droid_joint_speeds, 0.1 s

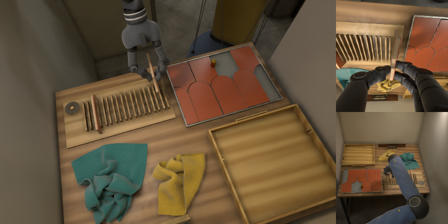R joints 116 27 -115 97 -52 15 28, 868 -8 144, 22 32 -92, -74 67 6, 3, tips 0 -12 175, 15 14 178, -15 12 178. Torso joints 527. Base. Camera 1184 265 711, -36 -25 -90, -52 85 -3

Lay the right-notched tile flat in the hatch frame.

[-0.01, -0.01, 0.15, 0.37, 0.05, -0.12, 0.47, 1.00, 0.000, 0.000, 0.000, 0.000, 0.000, 0.000, 0.000, 0.000, 0.000, -0.013, 0.000, 0.000, 0.00]
